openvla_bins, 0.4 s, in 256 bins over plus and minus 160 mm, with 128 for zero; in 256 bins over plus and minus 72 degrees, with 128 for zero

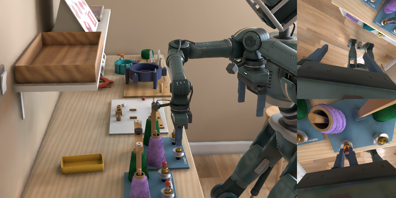R 110 154 1652, 0 93 37, -8 -36 93, 14. L 316 19 1398, 0 93 36, -27 -35 90, 110. Base. Camera 830, 0 -93 -36

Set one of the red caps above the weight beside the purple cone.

128 128 128 128 128 128 68 128 128 128 128 128 128 255 128 128 128
